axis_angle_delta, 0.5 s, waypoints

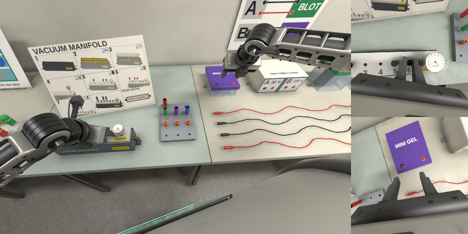R 498 -387 165, 43 -16 -89, -35 -94 0, 50. L 425 137 96, 43 -23 -87, -47 -88 0, 13. Base. Head -18 54. Camera 110 -22 537, 56 -18 -81, -31 -95 0

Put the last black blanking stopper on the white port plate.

right position: 0.0 0.0 0.0
left position: 0.0 0.0 -0.1; rotation: 0.77 -0.63 -0.15 0.2; gripper: 2.8
base: 0.0 0.0 0.0
